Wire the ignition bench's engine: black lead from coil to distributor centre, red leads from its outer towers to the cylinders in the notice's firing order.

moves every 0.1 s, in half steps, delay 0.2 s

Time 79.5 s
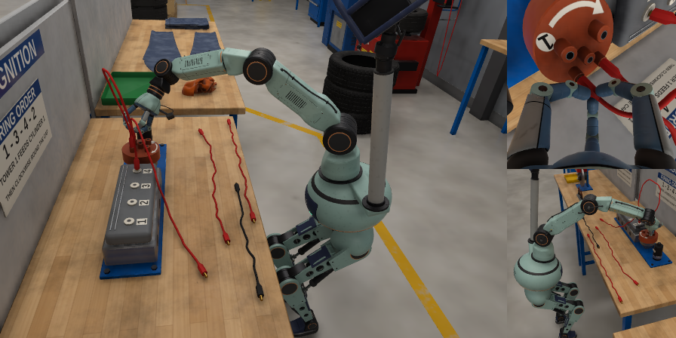C533 R401667560457571444457430443010t500490628i512509633m488509633e510607576

R498538499i483488486
Rt500503499i482487485m518487485
Rm519486485
Rt500502500
hold
R498532499t500501500i488491492m512491492
R498524499t500501500i498498499m503498499
R498516499t500498500i501500500m499500500
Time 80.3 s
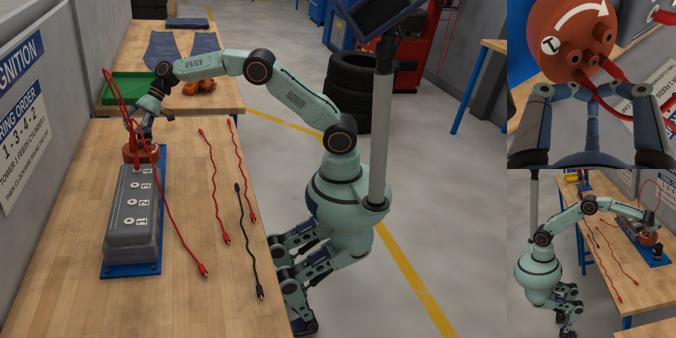C533 R401669560457571444458429443011t500492626i512510633m487510634e510607576

R498504499t500495501i503501500m497501500
R506492505t500490502i507503500m493503500
R516484518t500490503i507502499m493502499
R527476536t500491504i505500499m495500499
R539468551t500494504i502499500m498499500
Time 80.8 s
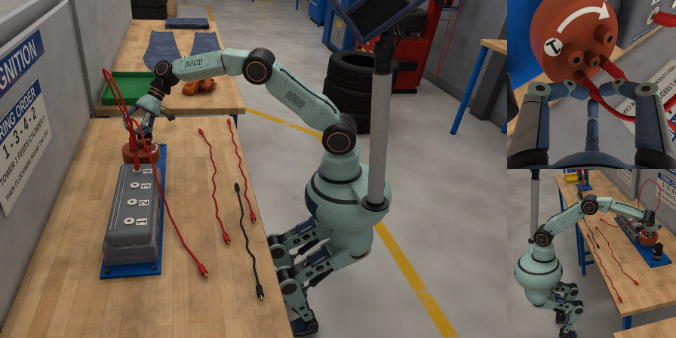C533 R402669561458572445457431443022t500486628i517513633m483513634e510607576

R549464535496504492500i500499500m500499500
R558474486486514476500
R563488440481522461500
R562498416479526454500
R560502409480528452500
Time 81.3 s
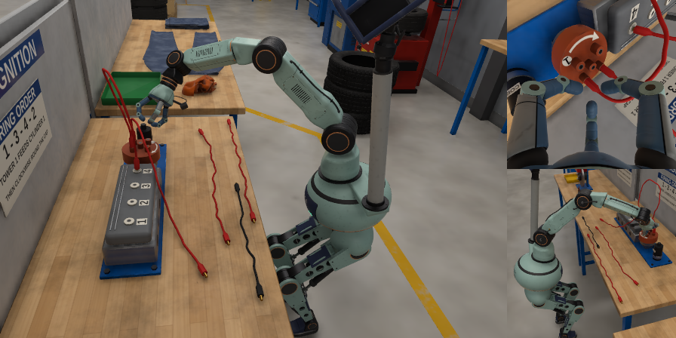C533 R415661565462573443445433451030t500478632i520512633m480512633e518597578

R559506408483528452500
R559506408486526452500
R557506407487526453500
R557506407490528453500
R557506407493528452500
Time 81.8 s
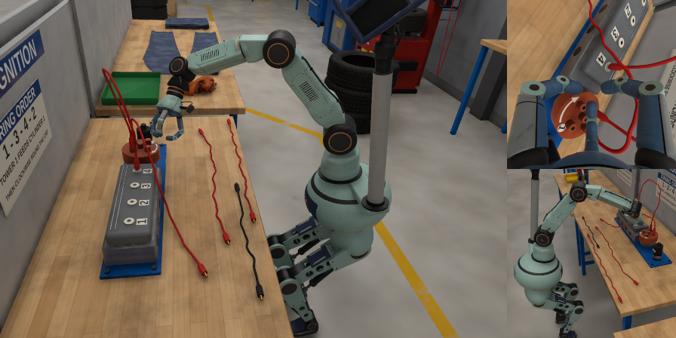C533 R432663540479576438411459480030t500478632i520512633m480512633e525589568

R557508407494528451500
R553510406496528452500
R550512406499528452500
R548514405502526454500
R547516401504526454500
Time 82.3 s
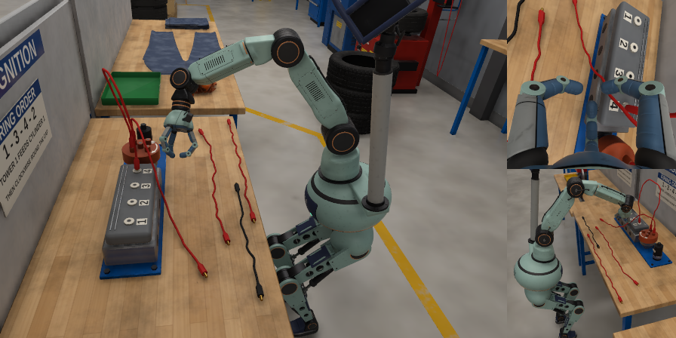C533 R447665514496577437400502508030t500478632i520512633m480512633e529585559

R544518401506528455500
R541522401507528457500
R537522400509528458500
R535526399511528459500
R533528398512528461500
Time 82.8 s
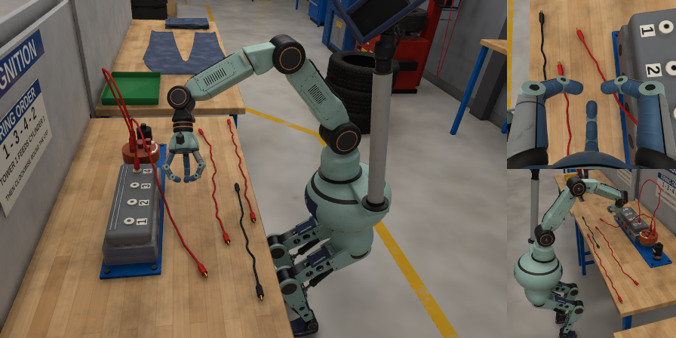C533 R460670487513579440415540535030t500478632i520512633m480512633e528588549

R529528399515526463500
R529530399517526464500
R527534405516526469500
R527544415515522473500
R522554433511516481500
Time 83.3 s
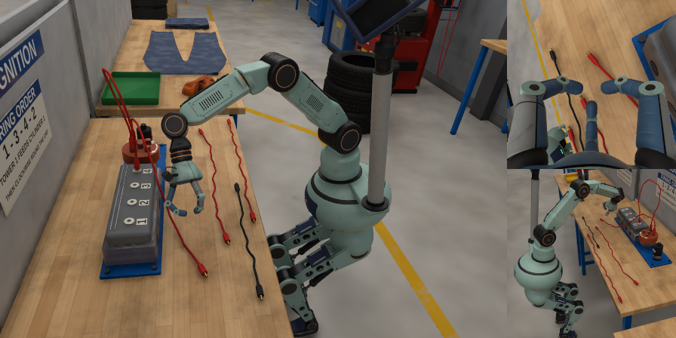C533 R468678459526580446445559560030t500478632i520512633m480512633e522597535

R516562456505510488500
R512564473501506496500
R510558485
R508546491
R504524495
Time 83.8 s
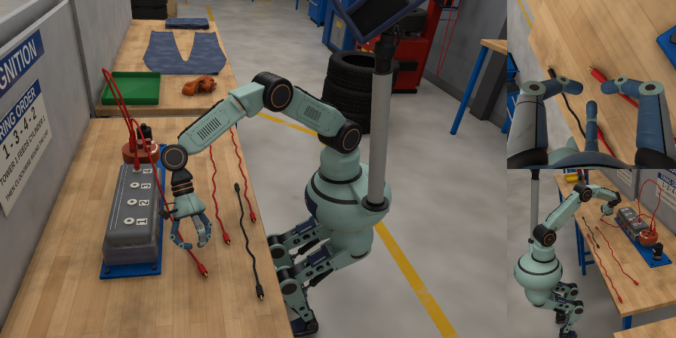C533 R473693445531580448460560569030t500478632i520512633m480512633e518609524

hold
hold
R502512491
R505526481
R507532480
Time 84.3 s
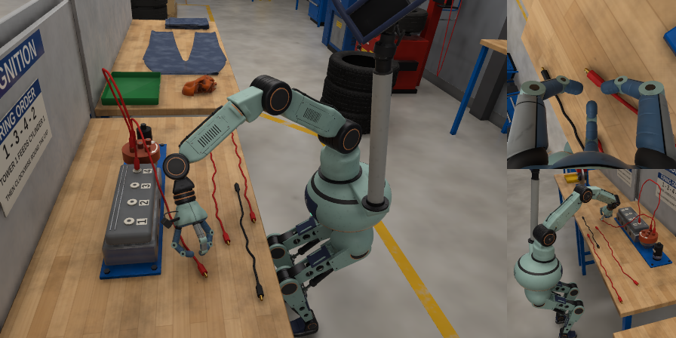C533 R474698444530580448460560569030t500478632i520512633m480512633e517611523

R505532481
R505530488
R502522494
R501512498
hold
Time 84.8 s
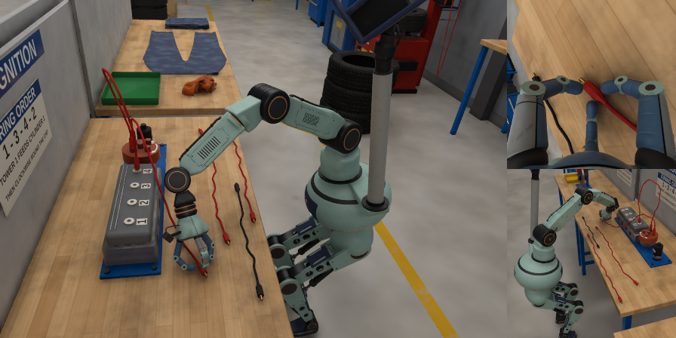C533 R475706440531580448460560569030t500478632i520512633m480512633e516616519

Ri500499500
hold
R500502500t500505501i496497500m505497500
R502508501
R504512501t500504500i495498500m505497500
R503512500t500499500i495498500m505497500
Ri495498500m500500499
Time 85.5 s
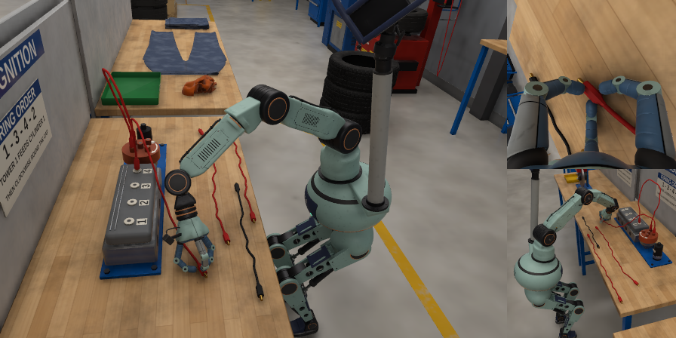C533 R475708439530580448460560569023t500481633i518509633m483510633e516617519

Rt500501499i498500499m502500498
Rt500504498i496500497m506499497
hold
Rm505499498
hold
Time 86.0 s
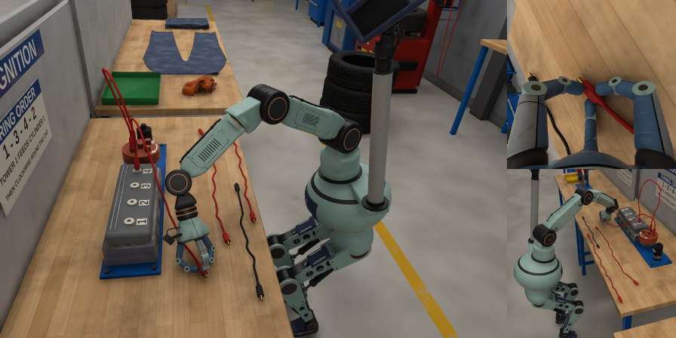C533 R475708440530580448460560569020t500480632i515507632m484507632e516617519

hold
hold
R501506498
R501496498
R501482498t500501501i496499498m505500498
R500468500m506499497
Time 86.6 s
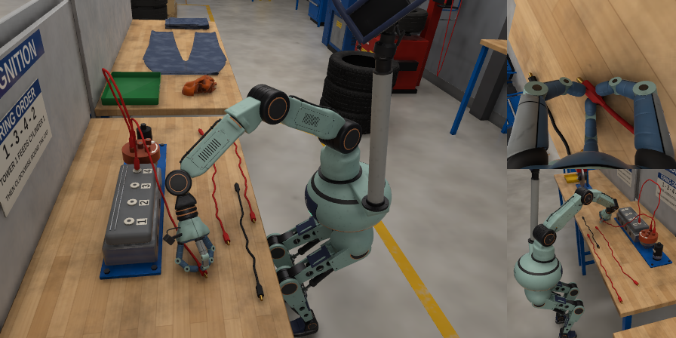C533 R475708440530580448460560569018t500482631i515507632m485507632e516617519

R500462500i495498497
R500460500t500501499i493498496m507498496
R500462500m507498496
R500478500i492498496
R500492500t500501500m507498496
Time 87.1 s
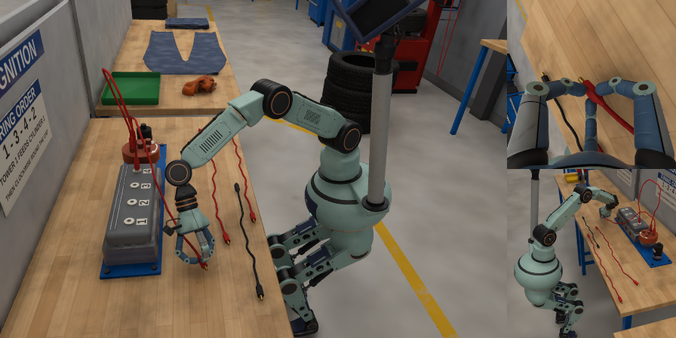C533 R476699440530580448460560569017t500483631i515507632m486507632e518613520

hold
hold
Ri492498495
R500498500502498501500t500502500i491498495m509498495
R493480505505492507500t500503499i489497493m511497493
